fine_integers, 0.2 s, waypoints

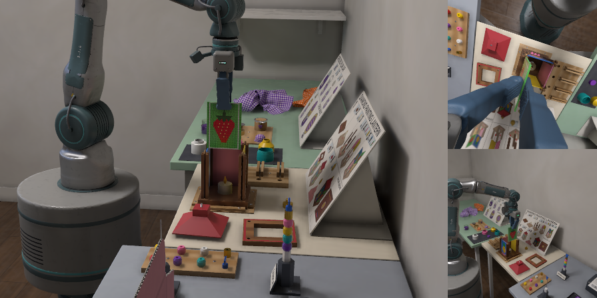R 179 -401 260, -1 0 -100, 78 62 -1, 2. Base. Camera -904 -1454 637, 68 66 -30, 70 -71 1
17894,-40121,26038,-13600,-28280,83,167,0,0,0

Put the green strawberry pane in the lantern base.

17861,-40197,24374,-13848,-28185,71,0,-35,41,0
